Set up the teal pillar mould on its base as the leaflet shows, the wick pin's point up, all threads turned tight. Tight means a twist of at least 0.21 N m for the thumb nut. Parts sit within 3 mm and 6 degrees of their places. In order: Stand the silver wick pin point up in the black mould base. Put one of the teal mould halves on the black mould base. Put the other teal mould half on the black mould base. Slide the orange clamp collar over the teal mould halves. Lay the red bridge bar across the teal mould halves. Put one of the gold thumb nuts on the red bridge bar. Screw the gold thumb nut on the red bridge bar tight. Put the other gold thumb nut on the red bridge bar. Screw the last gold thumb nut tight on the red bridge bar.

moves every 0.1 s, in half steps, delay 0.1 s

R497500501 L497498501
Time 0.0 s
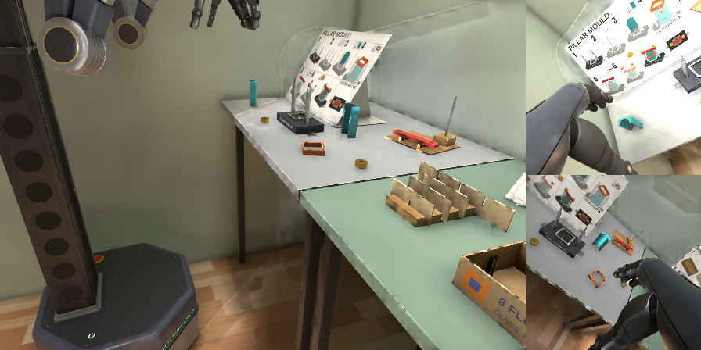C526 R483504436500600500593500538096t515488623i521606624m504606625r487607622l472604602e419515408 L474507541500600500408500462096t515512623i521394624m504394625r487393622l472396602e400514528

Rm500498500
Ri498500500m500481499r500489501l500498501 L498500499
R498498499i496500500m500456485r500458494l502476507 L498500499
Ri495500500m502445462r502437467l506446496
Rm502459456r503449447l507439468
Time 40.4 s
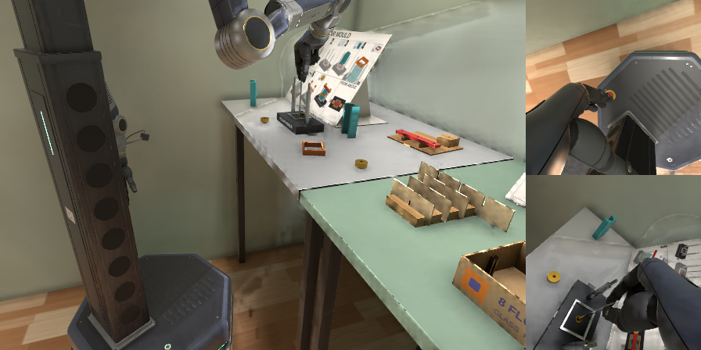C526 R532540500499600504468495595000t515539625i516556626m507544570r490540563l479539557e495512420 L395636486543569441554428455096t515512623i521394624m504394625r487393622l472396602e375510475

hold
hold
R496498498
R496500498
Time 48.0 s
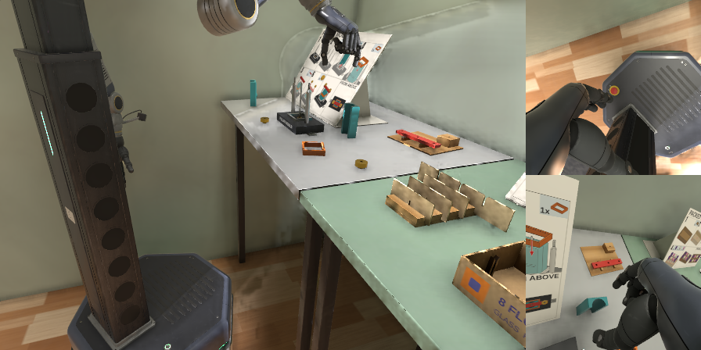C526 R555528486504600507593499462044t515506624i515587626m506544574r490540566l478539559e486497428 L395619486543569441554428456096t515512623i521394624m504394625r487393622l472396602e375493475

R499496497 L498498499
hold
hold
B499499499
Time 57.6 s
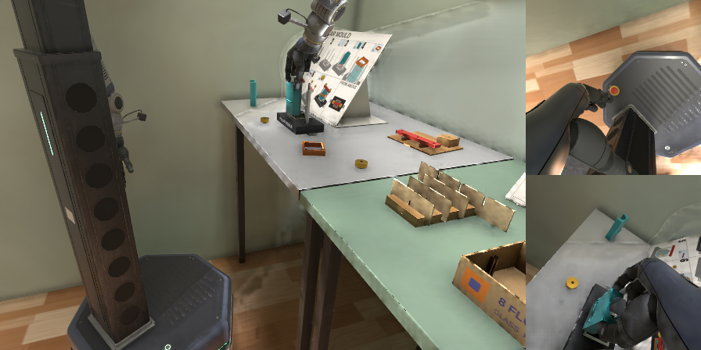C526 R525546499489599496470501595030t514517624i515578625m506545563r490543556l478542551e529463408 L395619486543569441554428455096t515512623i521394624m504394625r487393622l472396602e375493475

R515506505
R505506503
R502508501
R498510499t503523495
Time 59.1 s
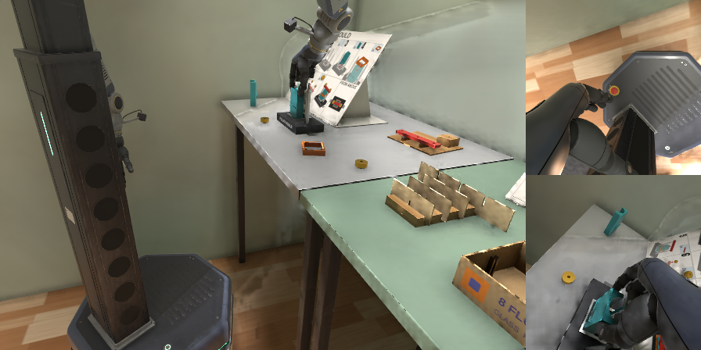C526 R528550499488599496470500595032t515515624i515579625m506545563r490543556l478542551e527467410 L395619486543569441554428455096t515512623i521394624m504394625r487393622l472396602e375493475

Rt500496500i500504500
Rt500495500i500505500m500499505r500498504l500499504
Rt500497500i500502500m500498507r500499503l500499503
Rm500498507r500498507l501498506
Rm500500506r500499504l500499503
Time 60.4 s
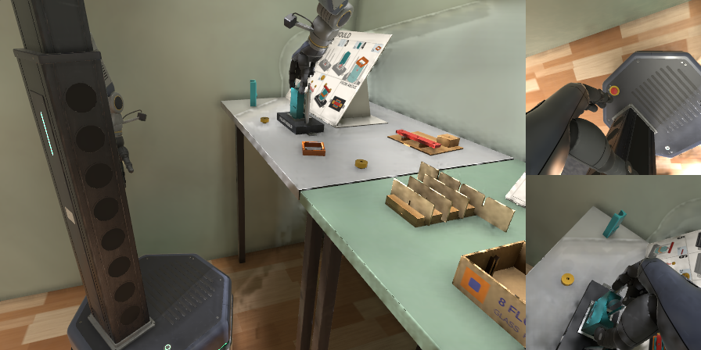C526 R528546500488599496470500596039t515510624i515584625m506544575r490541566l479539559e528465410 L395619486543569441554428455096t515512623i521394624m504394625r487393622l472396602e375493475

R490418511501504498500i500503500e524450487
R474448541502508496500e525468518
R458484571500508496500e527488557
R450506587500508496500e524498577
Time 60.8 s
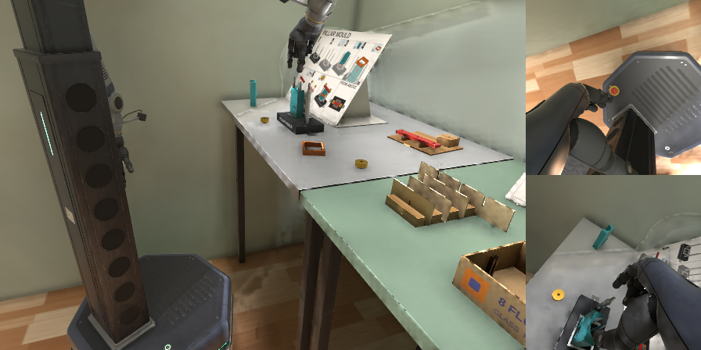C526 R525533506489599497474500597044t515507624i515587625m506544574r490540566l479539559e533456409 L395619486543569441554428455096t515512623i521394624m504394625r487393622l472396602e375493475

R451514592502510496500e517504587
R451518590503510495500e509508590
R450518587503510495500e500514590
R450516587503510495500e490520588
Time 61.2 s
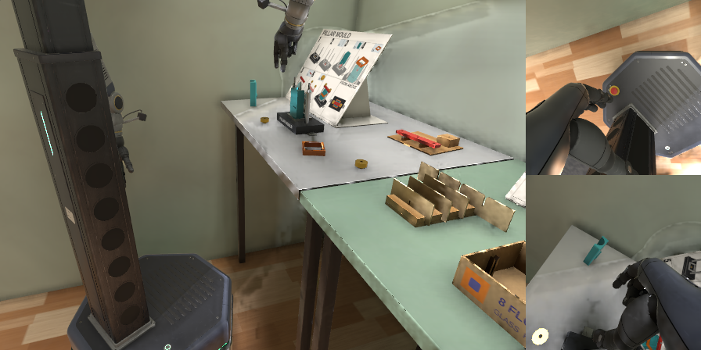C526 R515537526493600498481501598044t515507624i515587625m506544574r490540566l479539559e537456428 L395619486543569441554428455096t515512623i521394624m504394625r487393622l472396602e375493475

R450516587503510495500e479526587
R452518588503510495500e470528588
R453518586501510494500e464526587
R453518586501508494500e458522586
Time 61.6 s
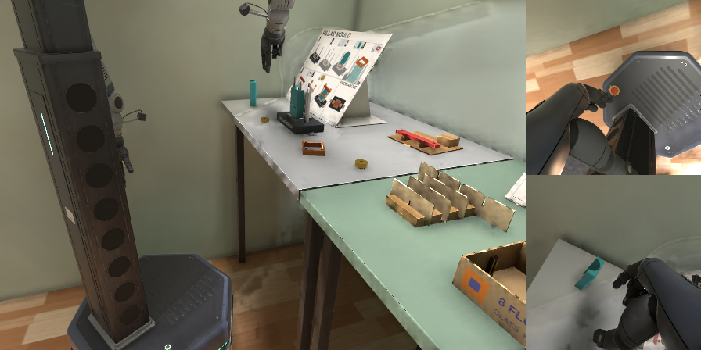C526 R504541546496600499488500599044t515507624i515587625m506544574r490540566l479539559e533461448 L395619486543569441554428455096t515512623i521394624m504394625r487393622l472396602e375493475

R455518583503508495500e452518584
R462514566503508495500e457512568
R474510547502506496500
R486506525501504498500
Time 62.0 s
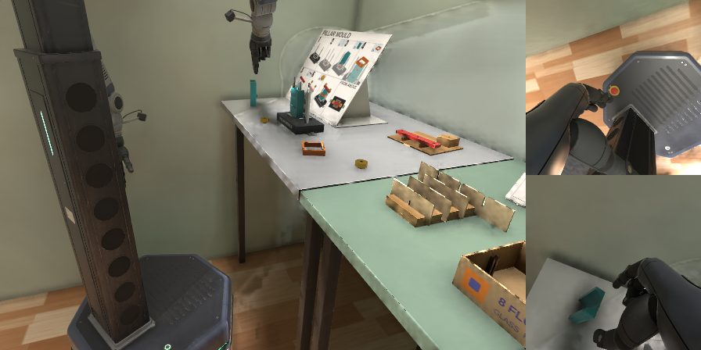C526 R495544562499600499493501600044t515507624i515587625m506544574r490540566l479539559e524465466 L395619486543569441553428455096t515512623i521394624m504394625r487393622l472396602e375493474

hold
hold
hold
hold
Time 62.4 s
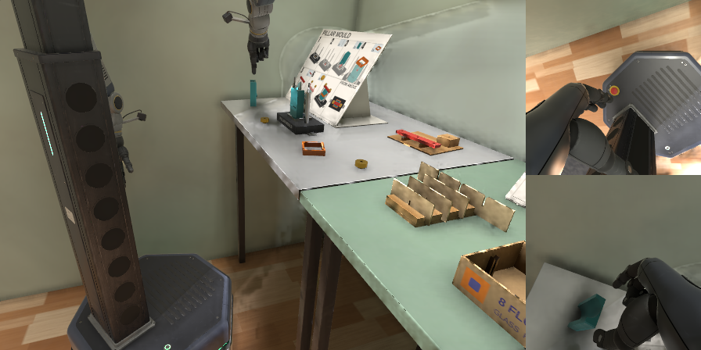C526 R494545564500600500495500600044t515507624i515587625m506544574r490540566l479539559e521465470 L395619486543569441554428455096t515512623i521394624m504394625r487393622l472396602e375493474

hold
hold
R501498498
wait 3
R500518500
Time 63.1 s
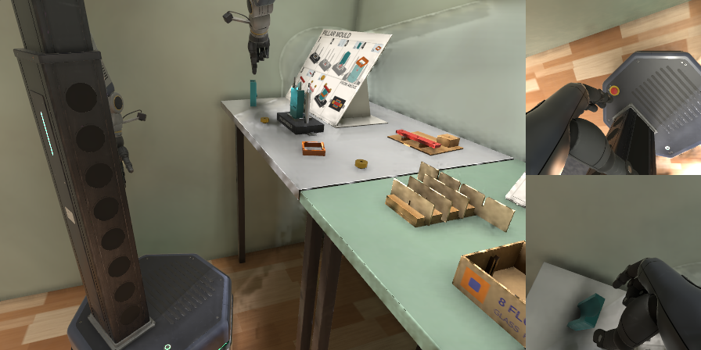C526 R494545564500600500494500600044t515507624i515587625m506544574r490540566l479539559e521465469 L395619486543569441553428455096t515512623i521394624m504394625r487393622l472396602e375493474

R500534500
R498536499500498500500
R498532499
R499530497
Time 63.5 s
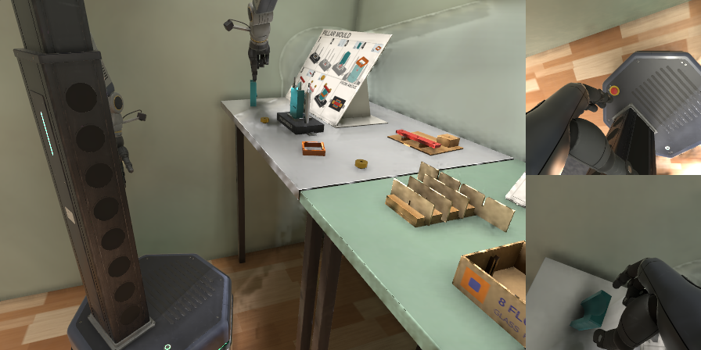C526 R495551565500600499493501600044t515507624i515587625m506544574r490540566l479539559e519467471 L395619486543569441553428455096t515512623i521394624m504394625r487393622l472396602e375493474

R499526497
R499514497
R499504497
hold
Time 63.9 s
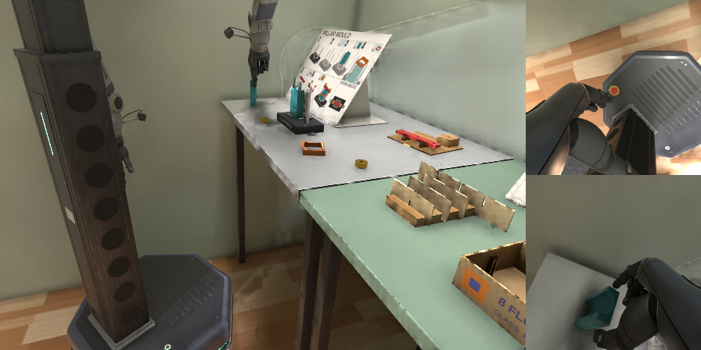C526 R495556564500600500493500600044t515507624i515587625m506544574r490540566l479539559e516469472 L395619486543569441553428455096t515512623i521394624m504394625r487393622l472396602e375493474

Rt500505500i500496500
Rt500512500i500488500
hold
Rt500503500i500497500
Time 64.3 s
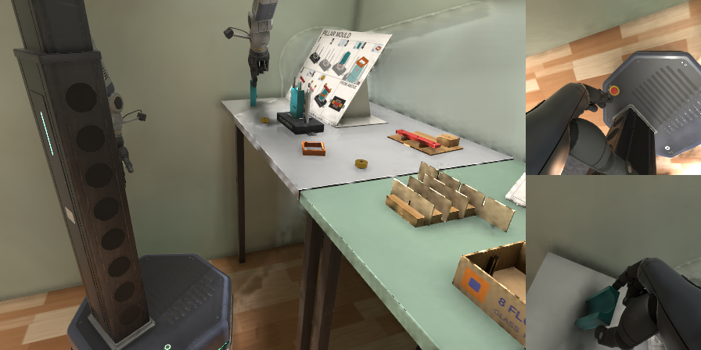C526 R495556564500600500494500600033t515514624i515580626m506544574r490540566l479539559e516470471 L395619486543569441553428455096t515512623i521394624m504394625r487393622l472396602e375493474

Rt501509499i501492499m500500498r500500498l500500499
Rt502518497i502483497m500500497r500500497l500500497
Rt502522496i502479496m500500497
Rt501521496m500500497r500500497
Rt501524495i502476495m500500497r500500497l501501498
Rm500500497l501501498
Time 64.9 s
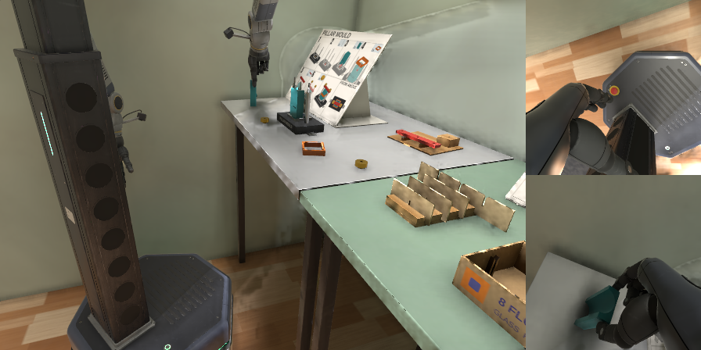C526 R495556564500600500494500600029t515517624i515578625m506544571r490540563l479539556e516470471 L395619486543569441553428455096t515512623i521394624m504394625r487393622l472396602e375493474

Rm500500497r500500497l501501498
R501494498m500500497l500500498
R508480493m500500497r500501497l500500498e514488493
R518468484501498498500e529482480
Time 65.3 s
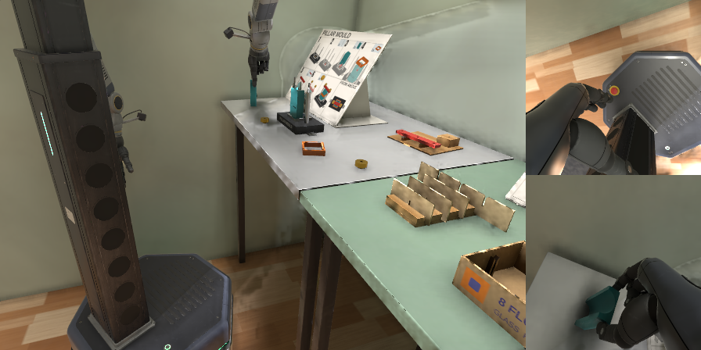C526 R495556564500600500494500600029t515517624i515578625m506544567r490540559l479541554e516469471 L395619486543569441553428455096t515512623i521394624m504394625r487393622l472396602e375493474

R542470467500496500500m500500497l500501498e540484461
R566478449500494500500e547484447
R579482440500492500500m500501498r499501499
R580484438499490502500
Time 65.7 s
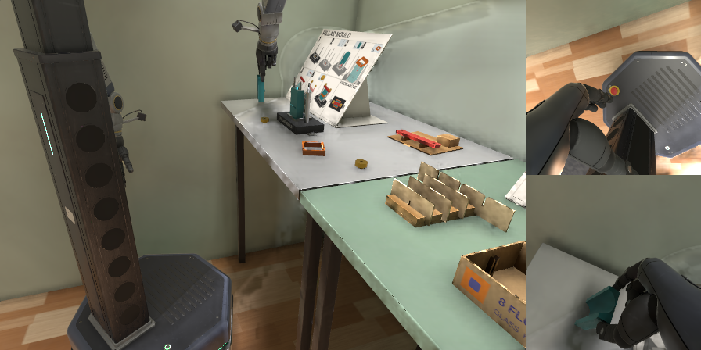C526 R504550558501600500491500600029t515517624i515578625m506544563r490541557l478541552e525466463 L395619486543568441553428455096t515512623i521394624m504394625r487393622l472396602e375493475

R582482439499490502500
R579482440500492500500r500501499
R577482439498492499500e517496440
R574482435498490499500e514496442
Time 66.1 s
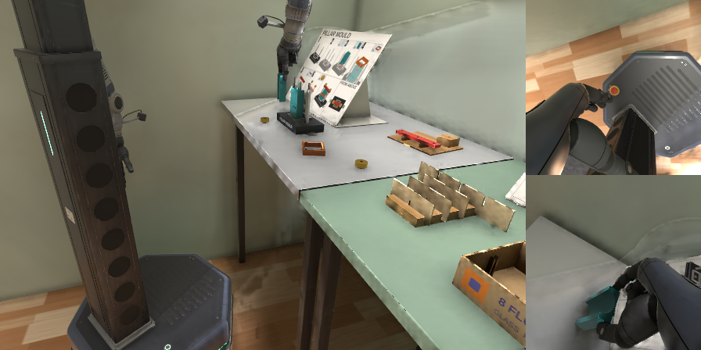C526 R522547545500600500484500599030t515517624i515578625m506545562r490542556l478541551e532464448 L395619486543569441554428455096t515512623i521394624m504394625r487393622l472396602e375493475

R567482427500490500500e509498434
R554482417499490502500e505500427
R534482408497490501500e500498420
R515484401498490499500e494496413
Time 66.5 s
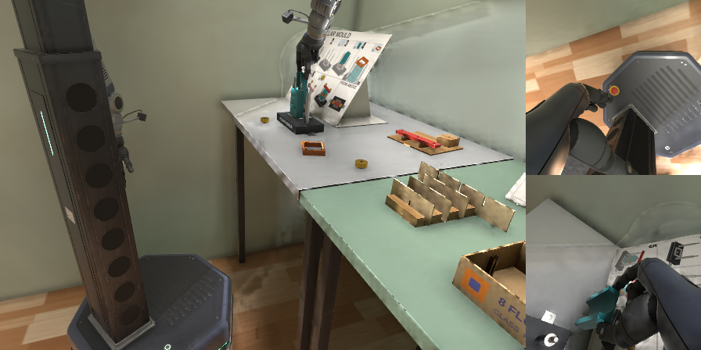C526 R537543529500600500477500597030t515517624i515578625m506545562r490542556l478541551e534464433 L395619486543569441554428455096t515512623i521394624m504394625r487393622l472396602e375493474

R503488400500490500500e488496413
R497496408500492500500
R496516437498494499500
R496534467497496501500
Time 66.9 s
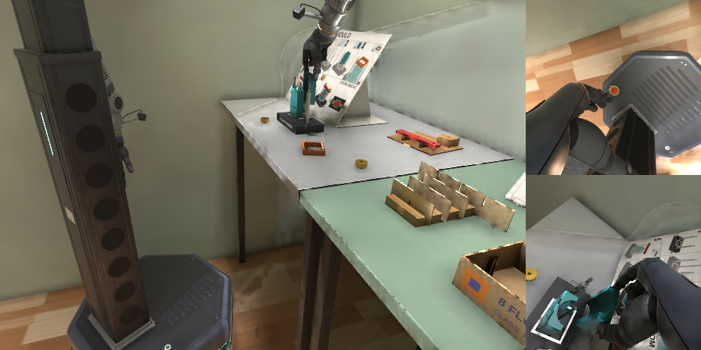C526 R539541507500600500471500596030t515517624i515578625m506545562r490542556l478541551e531463413 L395619486543569441554428455096t515512623i521394624m504394625r487393622l472396602e375493475

R496526489
R498508499498498499500
hold
hold
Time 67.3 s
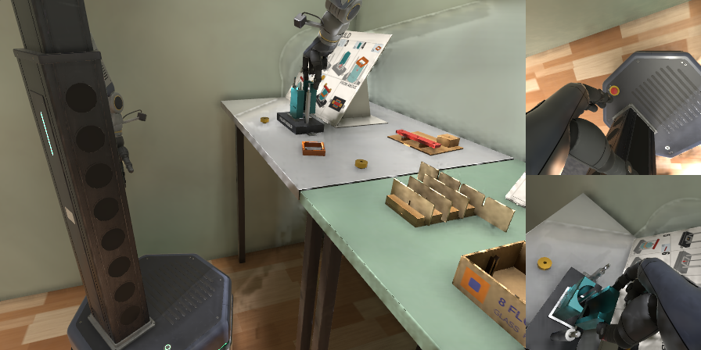C526 R539546503500600499468501595030t515517624i515578625m506545562r490542556l478541551e528466411 L395619486543569441554428455096t515512623i521394624m504394625r487393622l472396602e375493475

hold
hold
R498498499
hold
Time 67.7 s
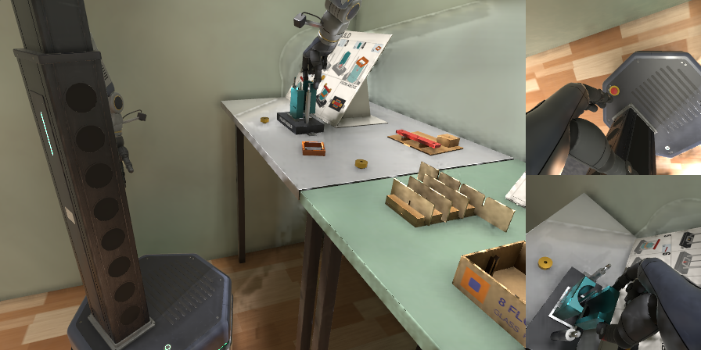C526 R539546503500600499468501595030t515517624i515578625m506545562r490542556l478541551e529466412 L395619486543569441554428455096t515512623i521394624m504394625r487393622l472396602e375493475

hold
R488500497
R478502494499502502500
R478504494
R482504496
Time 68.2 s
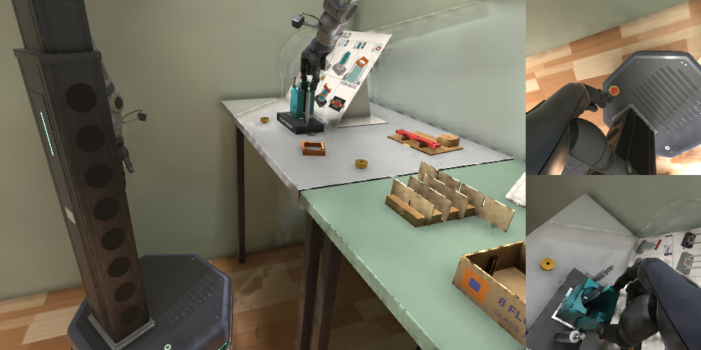C526 R537546502499600499469501595030t515517624i515578625m506545562r490542556l478541551e528466411 L395619486543569441554428455096t515512623i521394624m504394625r487393622l472396602e375493475

R490506498
R496508498
R498508499
R497508501
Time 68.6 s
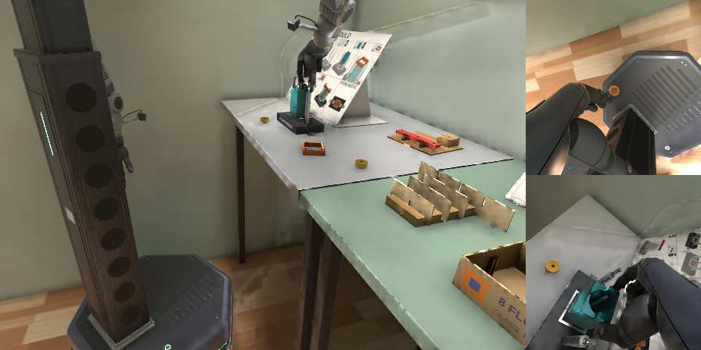C526 R535548502499600499469501595030t515517624i515578625m506545562r490542556l478541551e527467410 L395619486543569441554428455096t515512623i521394624m504394625r487393622l472396602e375493475

R498510499e502500505
R496510498
hold
hold
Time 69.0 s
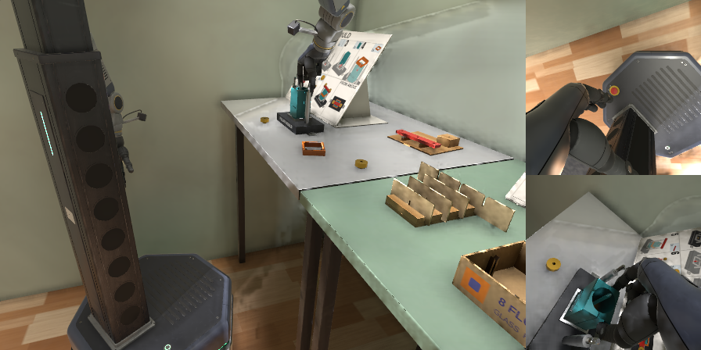C526 R535550502499600499469501595030t515517624i515578625m506545562r490542556l478541551e527468411 L395619486543569441554428455096t515512623i521394624m504394625r487393622l472396602e375493475

R498500499
hold
Rt501518497i502482497
Rt500506499i500494499
Rt500499500i500501500
Rt500498500i500502500
Rt500497500i500503500
Rt500496500i500504500
Rt500495500i500504500m500499505r500500503l500500503
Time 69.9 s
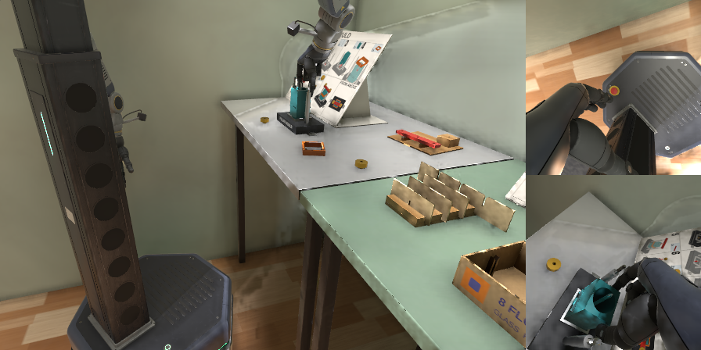C526 R535550502499600499469501595035t515513624i515581625m506545562r490542556l478541551e527468411 L395619486543569441554428455096t515512623i521394624m504394625r487393622l472396602e375493475

Rt500497500i500502500m500499506r500499504l500499503
Rm500500506r500498507l501498506
Rm500500506r500500504
Rm500500505r500500503l500500503
